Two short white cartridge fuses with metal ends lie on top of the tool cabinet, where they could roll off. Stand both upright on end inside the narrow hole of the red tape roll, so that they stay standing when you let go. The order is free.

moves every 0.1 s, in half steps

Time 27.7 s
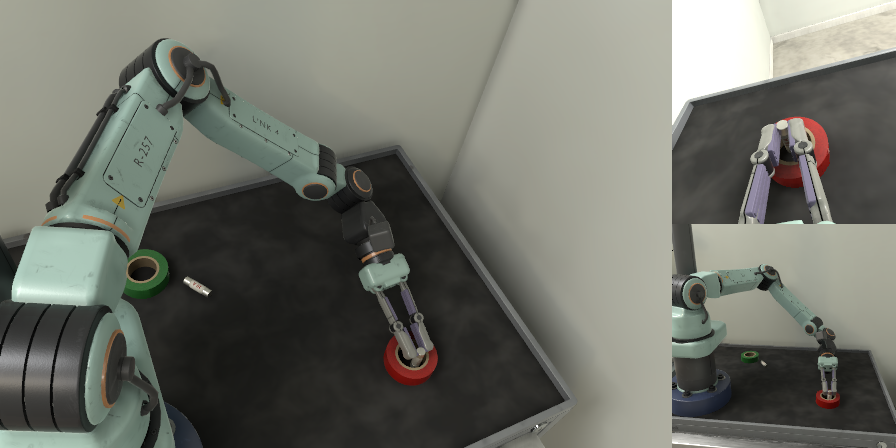C550 R540656334543535417411500454009e468594364

hold
hold
R500504500500500500513
hold
R500502500
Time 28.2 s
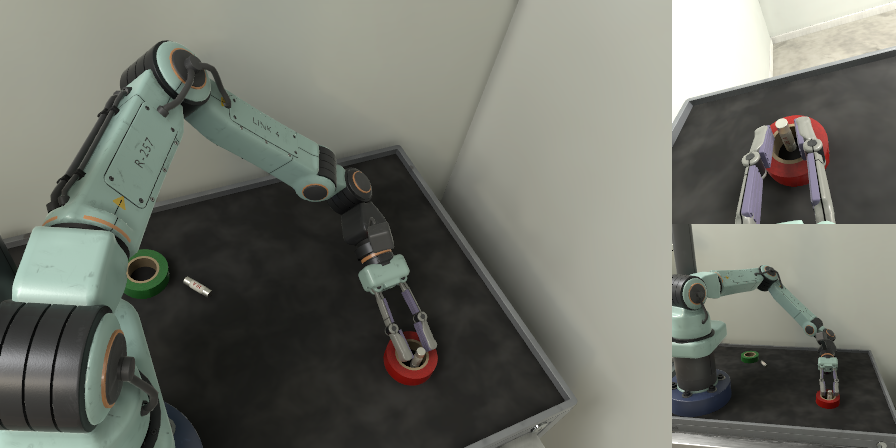C550 R540657334543534417411500454022e468594364

hold
hold
hold
R494488510
R489474521502498501500
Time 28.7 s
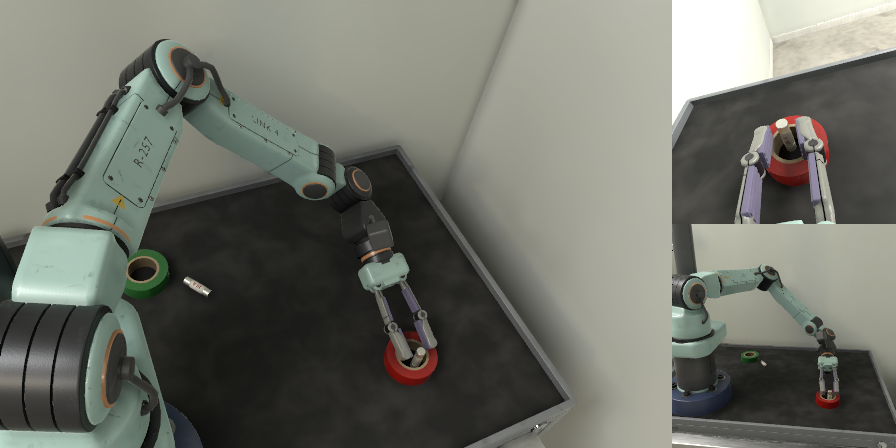C550 R539656334543535417411500454022e468594364

R481464526510496511500
R476460523521492520504
R462462519530488528500
R450462521531486529500e465390481
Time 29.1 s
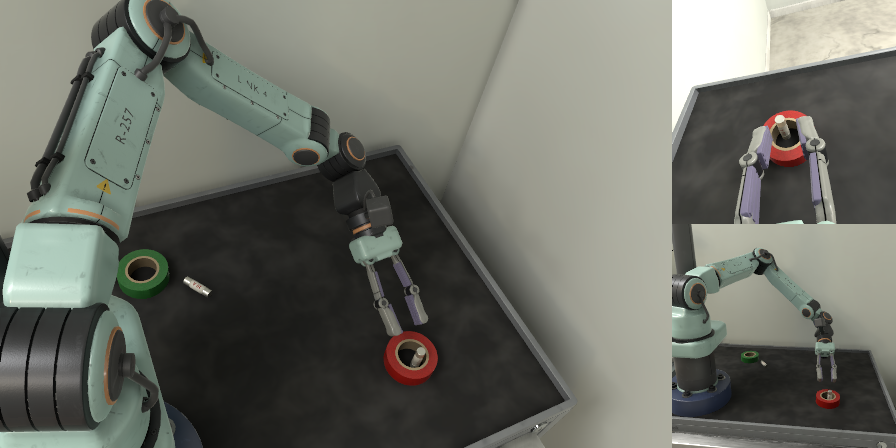C550 R535649338543547423413497450024e465582363

R438468520530486531500e463394472
R433474520530488531500e469400467
R430480518530488531500
R428484517532488532500
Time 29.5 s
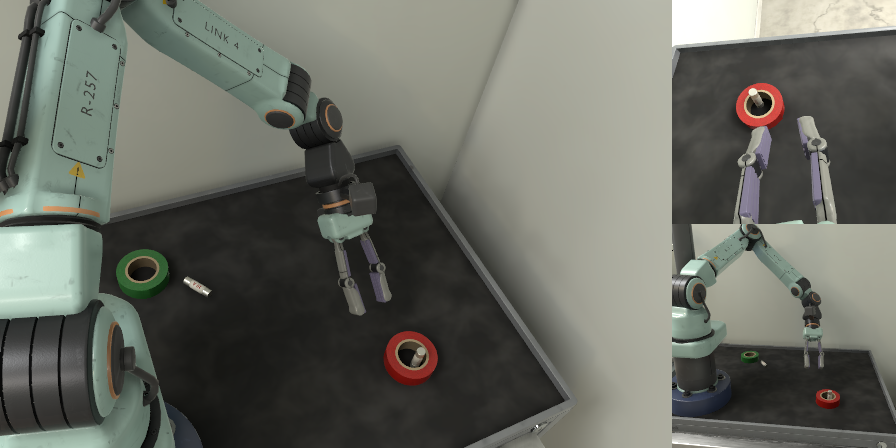C550 R522644342537570439420491441026e459563358

R428488517530488531500
R428492514530488531500
R428494514530488531500
R429496512532488532500
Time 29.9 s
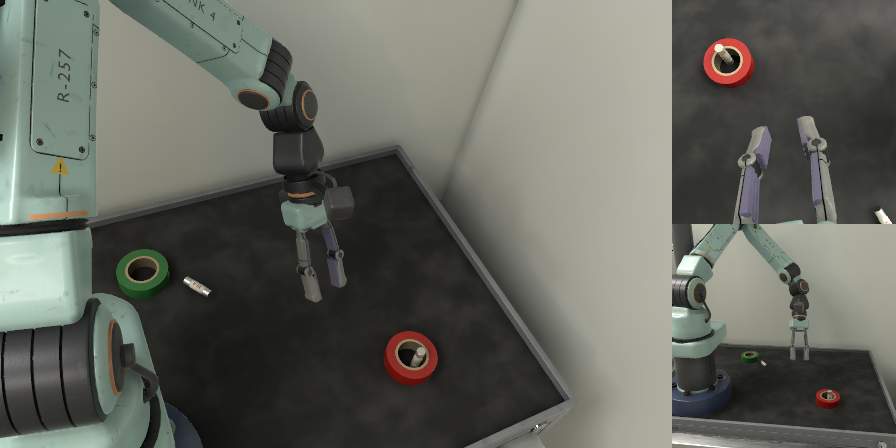C550 R510643345526586456426488433026e457549349

R429500515533488530500
R429502512531488529500
R429506512530486531500
R430508511530486531500
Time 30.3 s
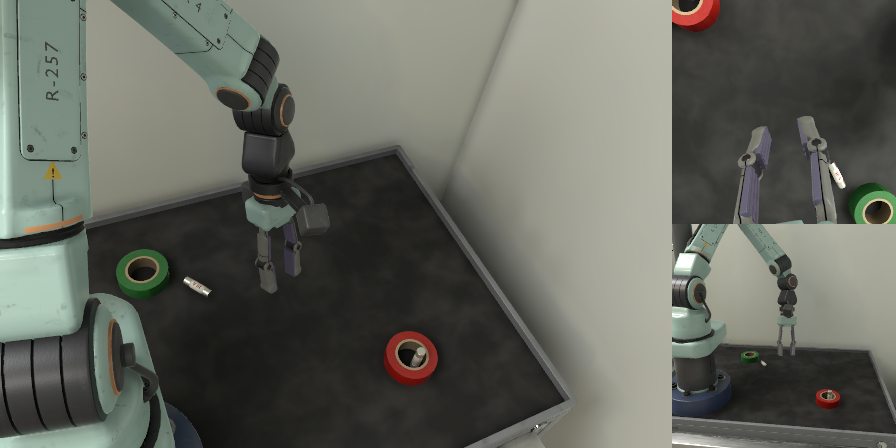C550 R497643347512596476434489425026e458539341

R432510512530488531500
R432514512530488531500
R432518512532488532500e516494493
R434524511532486532500
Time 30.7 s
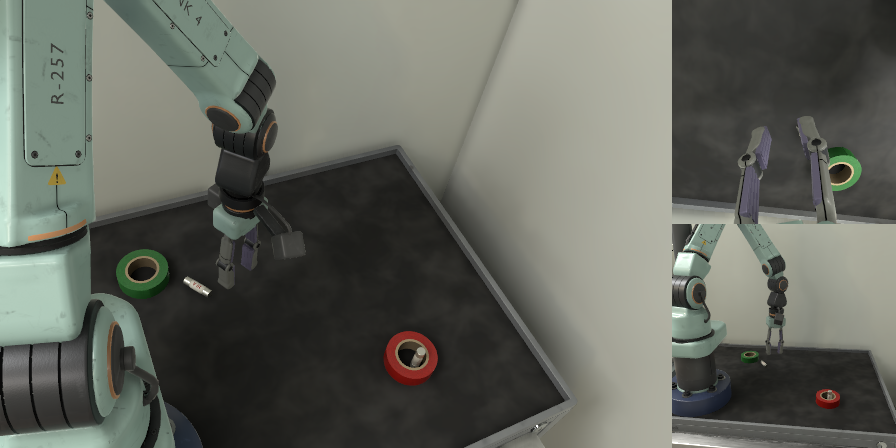C550 R485646349494600495442493419026e461536337

R445528508533488530500
R457532504531488529500
R473530502526490526500
R486526500522492521500
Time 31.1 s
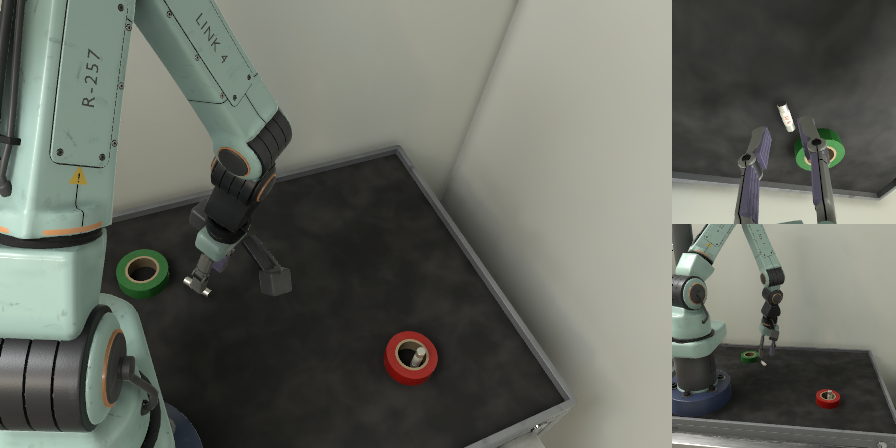C550 R478651350478597512449498414026e467539341

R494516501513494513500
R498508499
hold
hold
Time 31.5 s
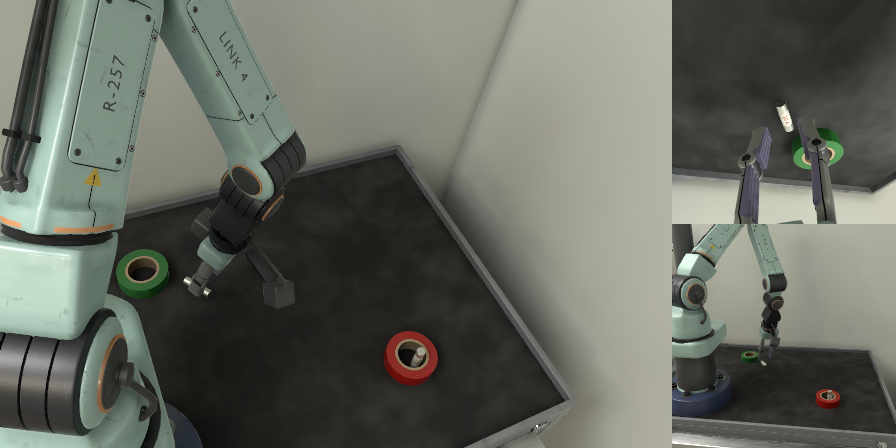C550 R477653350473595515450500413026e472542343

R500518500
R499534502500498500500
R496542502
R496536502
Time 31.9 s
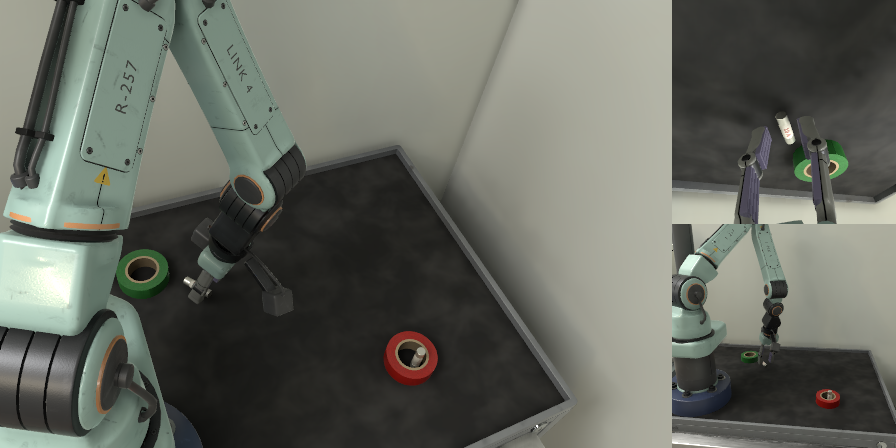C550 R477658350473595515451500413026e473547347

R499524502
hold
R500504500
hold
R500500500500500500481
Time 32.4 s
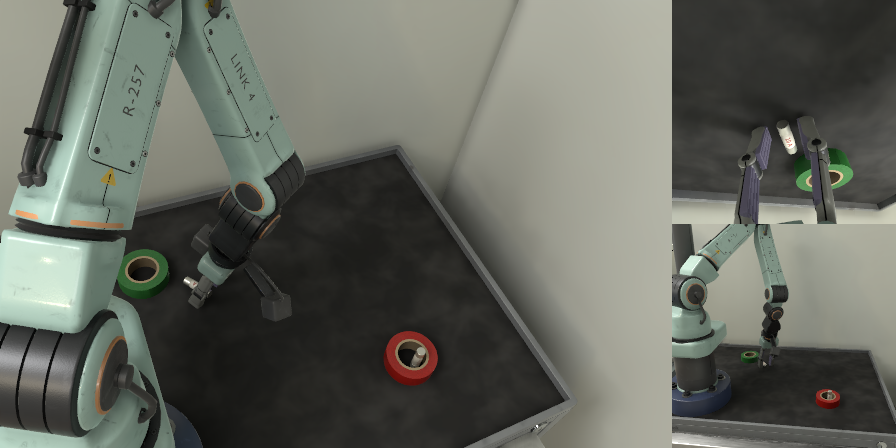C550 R477660350473595515451500413026e474550349

R500500500
hold
hold
hold
hold
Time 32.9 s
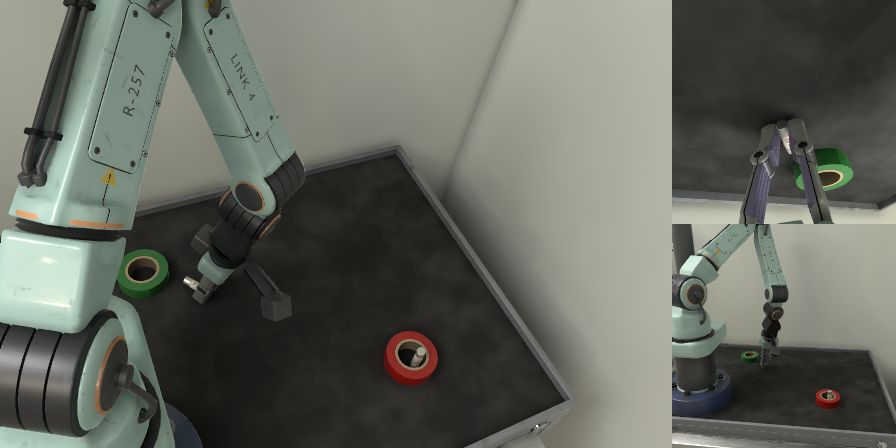C550 R477660350473595515451500413009e474550349

R500500500500500500497
R500500500500500500497
R500500500500500500497
R500500500500500500497
R500500500500500500497
R500500500500500500497
R500498500500500500497
R500488500500500500497
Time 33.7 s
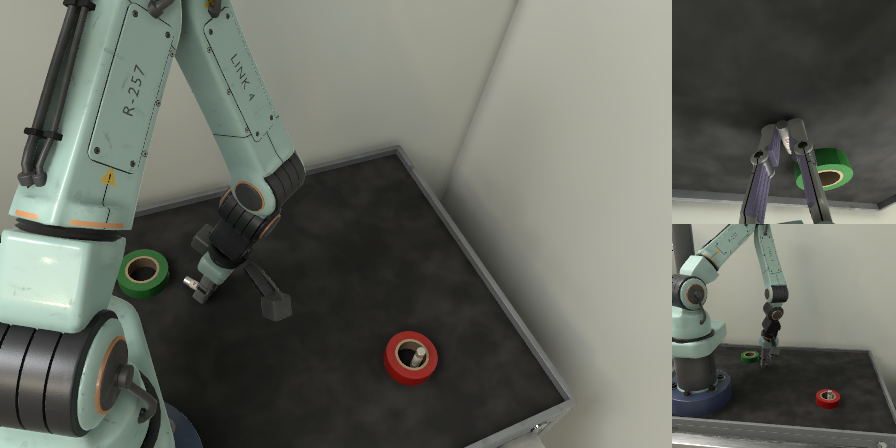C550 R477660350473595515451500413009e474550349

R500474500498500499497
R503462499491502488497
R507456500484502476497
R518450497479502466497e421442449
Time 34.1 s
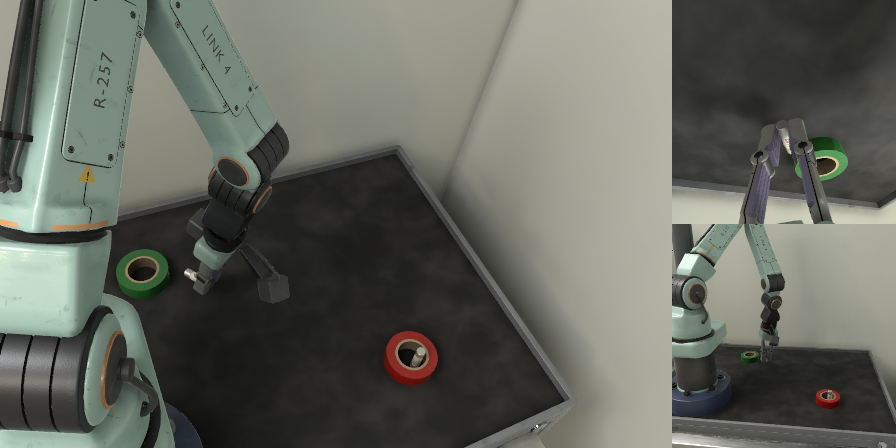C550 R477654350482598510450499413009e468543344

R534446495477504465497e429448447
R547450489477504462497e447462453
R555458487476504464497e469472462
R561466486474502463500e485482474
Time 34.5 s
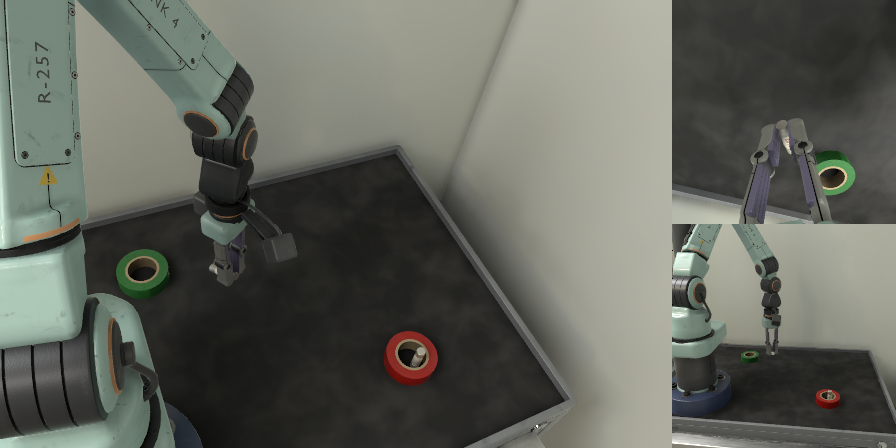C550 R484646349501600497449498414009e458535336

R563472485476502464500e494490487
R566476485477502462500e497500498
R566480485477502462500e497506508
R567484483477504462500e497516520
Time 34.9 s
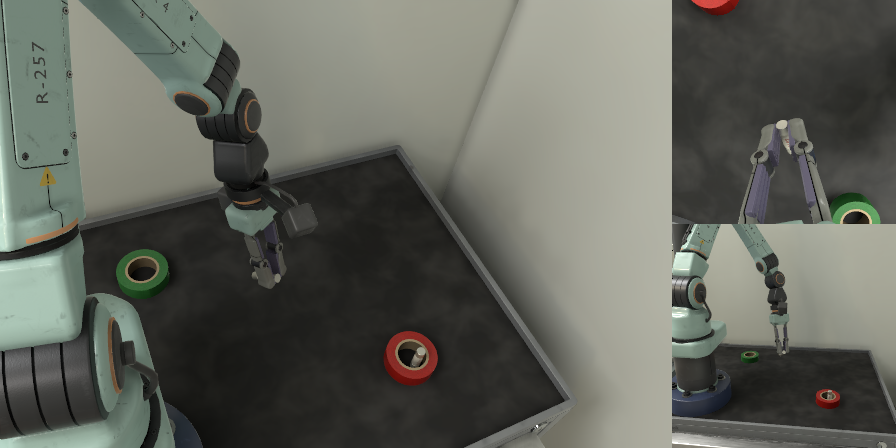C550 R497641346526595481447498415009e457534334

R567488483477504462500e494524529
R569490484477504462500e494532536
R569492484474502463500e497538543
R569494484476502464500
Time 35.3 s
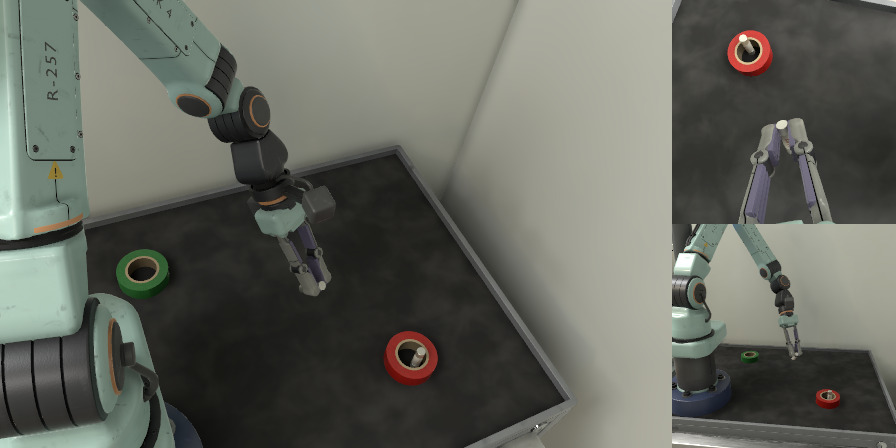C550 R509639343546582467445497417009e457539340

R568498481476502464497
R570502482477502462497
R570504482477502462497
R571508480477502462497
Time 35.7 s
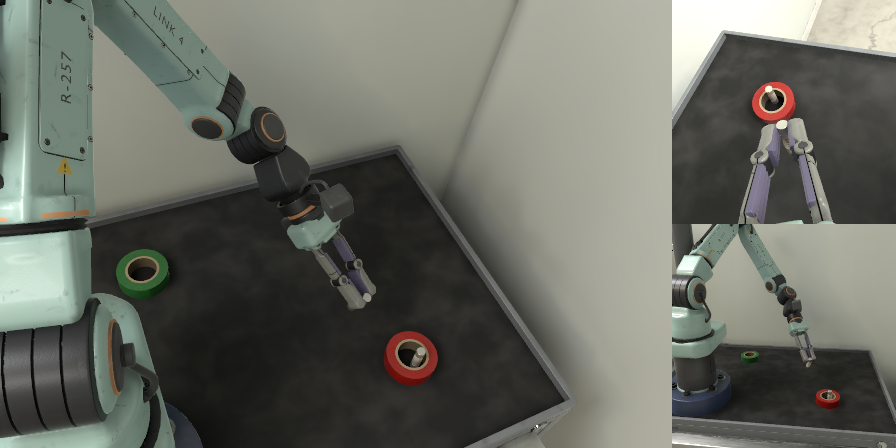C550 R522640339562564455443498418009e455550350

R569512479477502462497
R561516481477502462497
R552520485476502464497
R538522488480502468497
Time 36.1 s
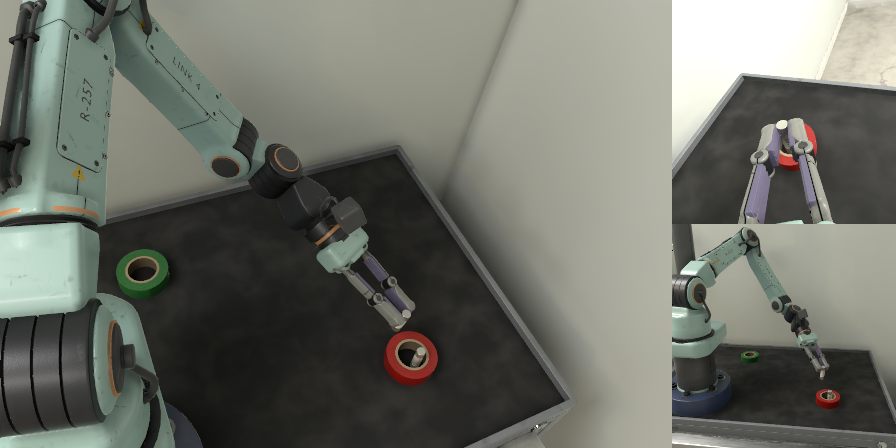C550 R532643336573541446441499419009e455567359

R524522491484502473497
R512514496491502485497
R504508498495500492497
R500502500498500499497
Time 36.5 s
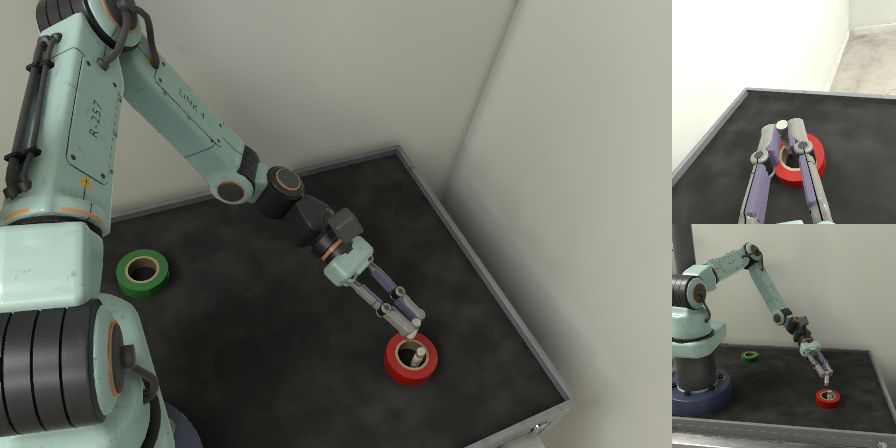C550 R535645335576531444441500420009e454578362

hold
R500500500
R500502500
R504514498
R504526498
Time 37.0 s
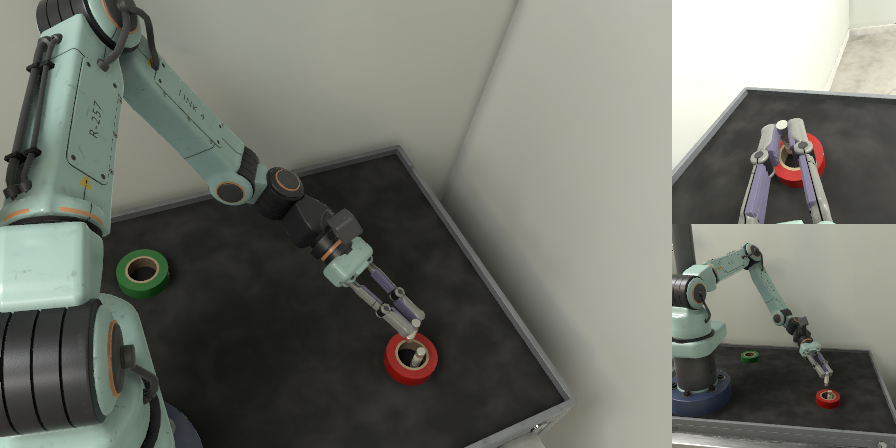C550 R535646335576531443441500420009e455579362

R504538498
R501540498
R500540500
R500534500
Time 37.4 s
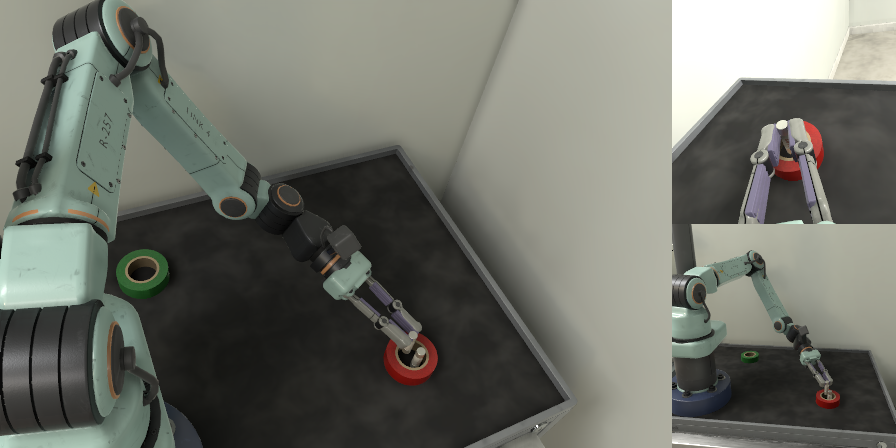C550 R535652335576531443441500420009e456584363

R500528500500500500497
R500520500500500500497
R500512500500500500497
R500506500500500500497
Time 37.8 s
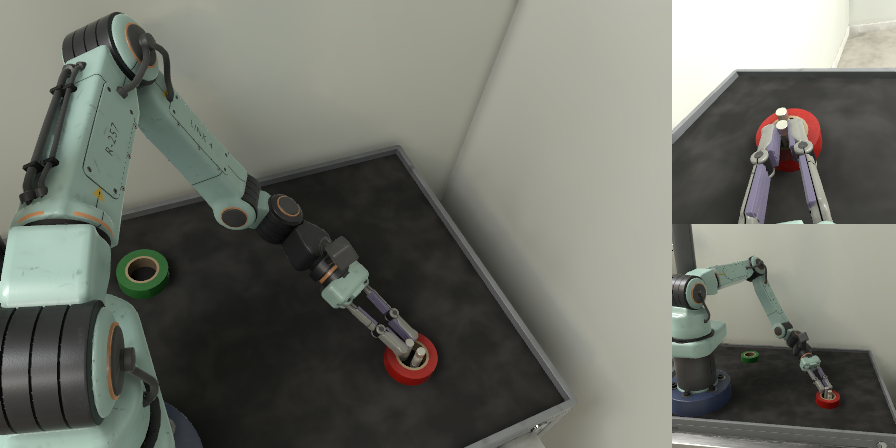C550 R535656335576531443440500420009e457588364

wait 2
R500502500
R500502500502500501497
R500502500502500501497
R500502500502500501497
R500502500499500502497
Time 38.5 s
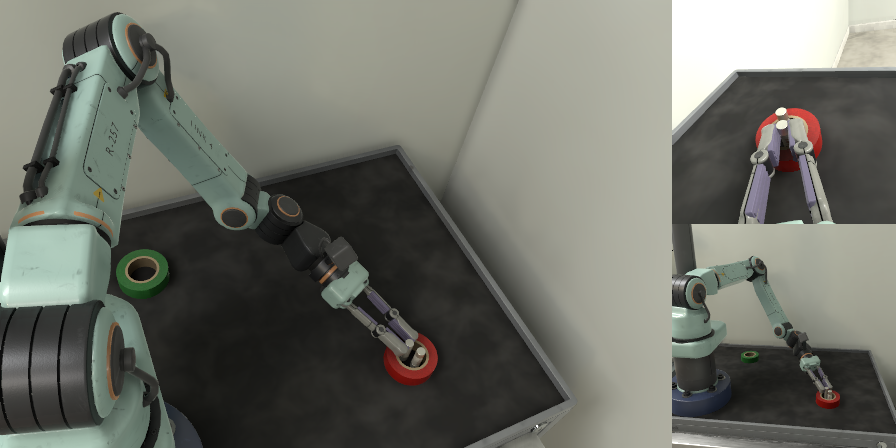C550 R535656335576531443440500420009e457588364

R500502500499500502497
hold
R500502500500500500513
hold
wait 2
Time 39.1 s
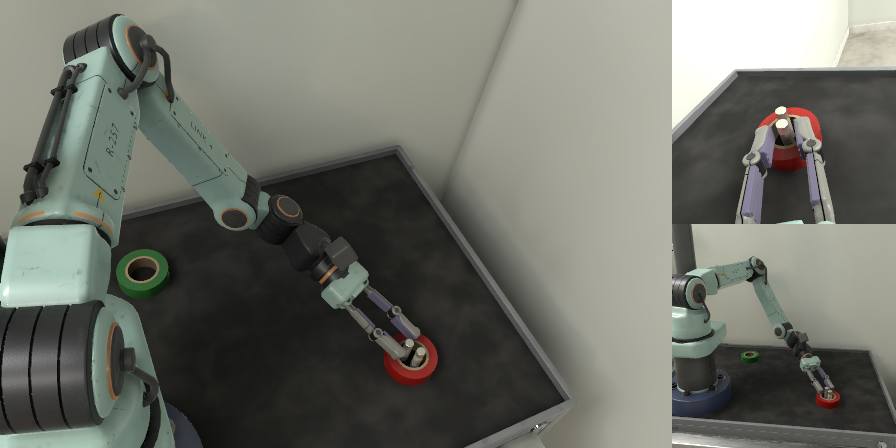C550 R535657335576531443440500420020e457588364

hold
hold
R497498501
R489488507
R479474515
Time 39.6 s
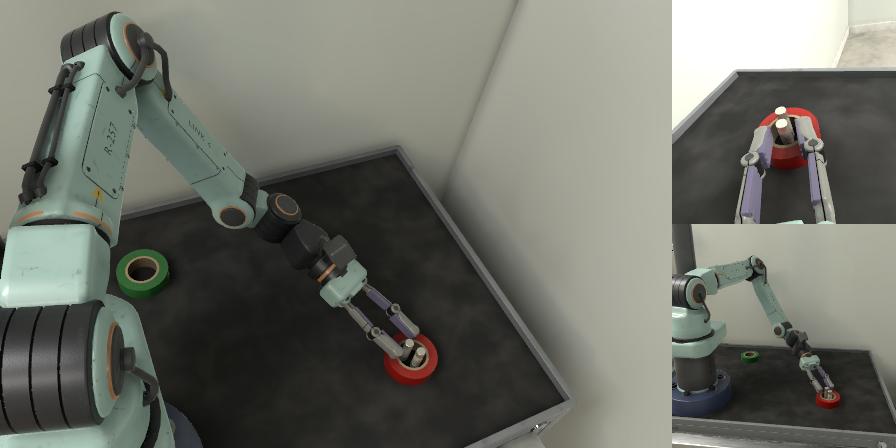C550 R534656336576531443440500420022e457588364

R472454523e484448492
R468438525500500500540e486432489
R466422524500500500540e492416483
R467416522500500500540e495412478
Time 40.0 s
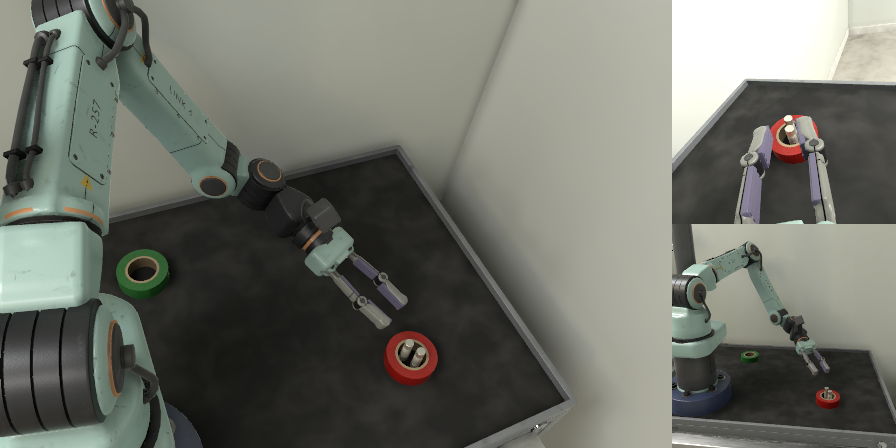C550 R529644340576531443441500420027e454577362

R474422519500500500540e503420476
R479438515500500500540e505438480
R488462509500502500540e506464487
Re503484495
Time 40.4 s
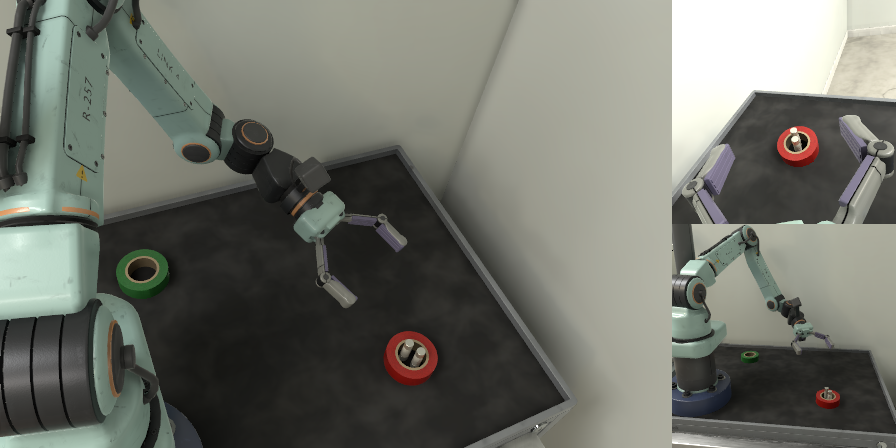C550 R525634342576531443440500420092e454565358

hold
hold
hold
hold
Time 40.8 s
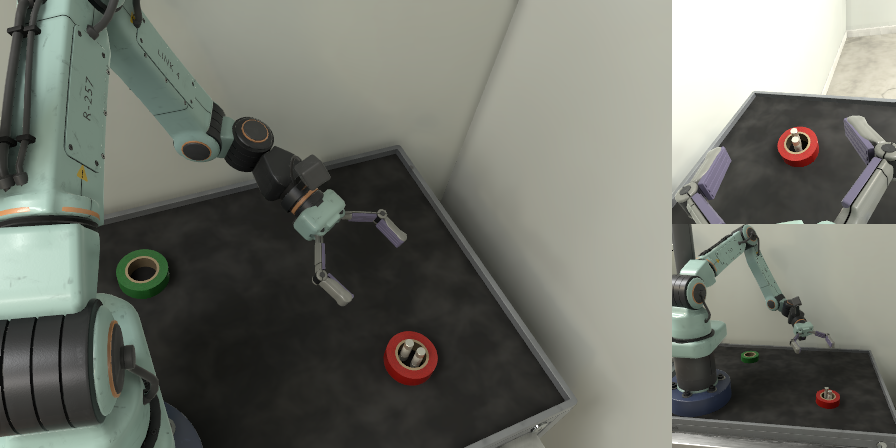C550 R525634342576531443440500420092e455565358

hold
hold
hold
hold
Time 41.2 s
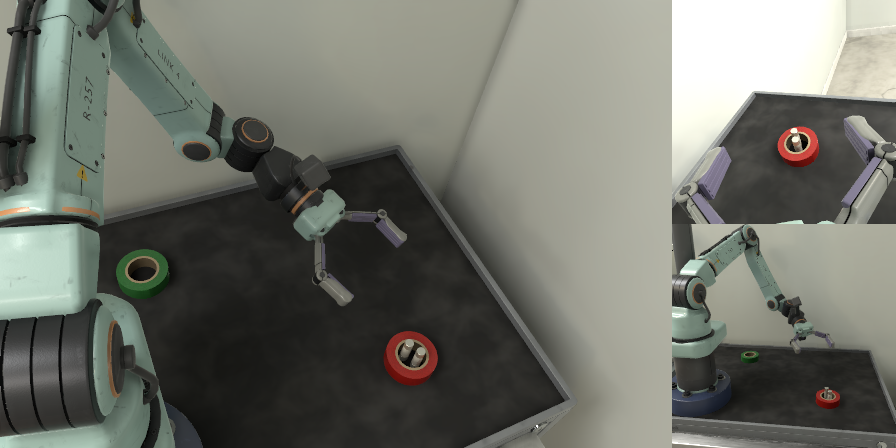C550 R525634342576531443440500420092e455565358

done
